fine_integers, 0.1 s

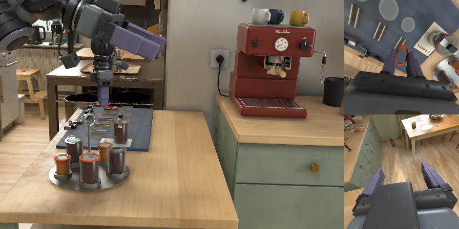R 526 -291 1228, 93 -9 -36, -10 -100 1, 94. L 324 446 936, 0 0 -100, 38 -93 0, 28. Base. Camera 544 -961 1302, 3 96 -28, 100 -1 4
52627,-29108,122769,25390,-1201,17424,9400,32384,44600,93556,-30828,-6044,11,2806,0,0,0

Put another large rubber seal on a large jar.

52632,-29100,122754,25395,-1198,17425,9400,32067,39117,93682,-30572,-7244,22,2642,1,0,-2
